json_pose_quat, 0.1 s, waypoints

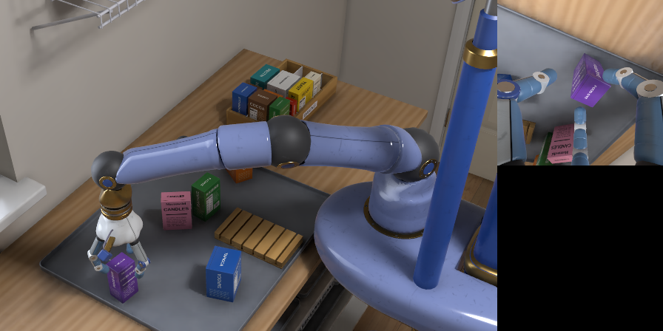R 488 433 115, 0 0 -100, 99 -14 0, 66, tips 0 -41 146, 35 20 147, -36 21 147. Base. Camera -265 1196 1273, 39 -65 -65, -85 -52 1
{"arm": {"position": [0.488, 0.433, 0.115], "rotation": [0.002, -0.756, -0.654, 0.001], "gripper": 0.066, "thumb": [0.000, -0.041, 0.146], "index": [0.035, 0.020, 0.147], "middle": [-0.036, 0.021, 0.147]}, "base": [0.000, 0.000, 0.000]}

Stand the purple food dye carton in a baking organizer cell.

{"arm": {"position": [0.488, 0.432, 0.100], "rotation": [0.003, -0.753, -0.658, -0.002], "gripper": 0.053, "thumb": [0.000, -0.033, 0.147], "index": [0.028, 0.016, 0.147], "middle": [-0.028, 0.017, 0.147]}, "base": [0.000, 0.001, 0.000]}
